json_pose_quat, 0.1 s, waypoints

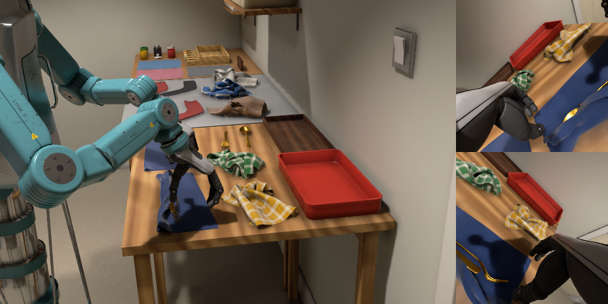R 450 -157 72, -21 1 -98, 98 -6 -21, 70, tips 15 4 125, 21 89 126, 4 90 125. L 449 128 57, -8 0 -100, -100 2 8, 27, tips 15 -26 124, 21 -68 125, 4 -67 125. Base. Camera 347 -1220 603, 17 92 -37, 98 -19 -3
{"right": {"position": [0.450, -0.157, 0.072], "rotation": [0.077, -0.725, -0.681, 0.071], "gripper": 0.070, "thumb": [0.015, 0.004, 0.125], "index": [0.021, 0.089, 0.126], "middle": [0.004, 0.090, 0.125]}, "left": {"position": [0.449, 0.128, 0.057], "rotation": [0.030, 0.699, -0.714, -0.030], "gripper": 0.027, "thumb": [0.015, -0.026, 0.124], "index": [0.021, -0.068, 0.125], "middle": [0.004, -0.067, 0.125]}, "base": [0.000, 0.000, 0.000]}

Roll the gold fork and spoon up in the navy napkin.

{"right": {"rotation": [0.072, -0.726, -0.681, 0.066], "thumb": [0.015, 0.005, 0.124], "middle": [0.004, 0.089, 0.125]}, "left": {"position": [0.439, 0.131, 0.051], "rotation": [0.008, 0.708, -0.707, -0.009], "gripper": 0.017, "thumb": [0.016, -0.035, 0.122], "index": [0.021, -0.060, 0.124], "middle": [0.004, -0.062, 0.124]}}
